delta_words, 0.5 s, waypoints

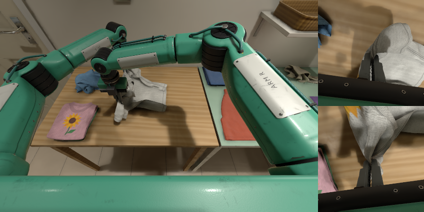R -190 476 397, 0 100 0, 100 0 0, 4. L -194 476 620, -1 100 0, 100 1 0, 4. Base. Head 0 53. Camera 597, 0 80 60, 100 0 0

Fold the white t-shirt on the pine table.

R right 2 down 1 away 3 tipaway 0 close 4 L right 2 down 2 away 3 tipaway 0 open 1 B551469499 E499500
